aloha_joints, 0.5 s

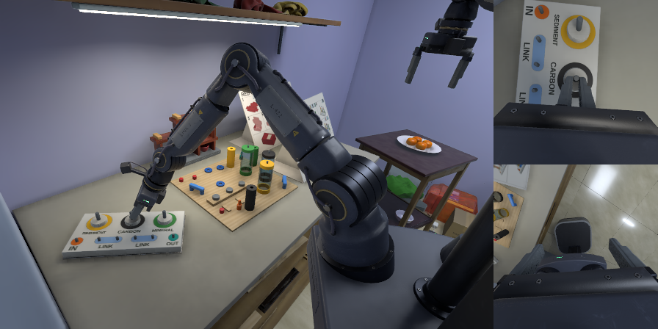R joints -40 26 -10 63 -13 102 29, 441 -64 486, 0 0 -100, 0 -100 0, 110. L joints 46 43 -39 91 0 8 40, 173 744 60, -13 50 -86, 97 25 0, 10. Torso joints 574. Base. Camera -373 374 603, 86 7 -50, 13 -99 8
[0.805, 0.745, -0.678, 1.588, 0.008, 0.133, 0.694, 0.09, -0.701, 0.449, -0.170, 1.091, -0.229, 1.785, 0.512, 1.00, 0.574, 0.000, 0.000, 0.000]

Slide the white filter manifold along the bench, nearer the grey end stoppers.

[0.809, 0.739, -0.677, 1.599, 0.013, 0.149, 0.699, 0.32, -0.702, 0.455, -0.169, 1.085, -0.229, 1.787, 0.513, 1.00, 0.574, 0.000, 0.000, 0.001]
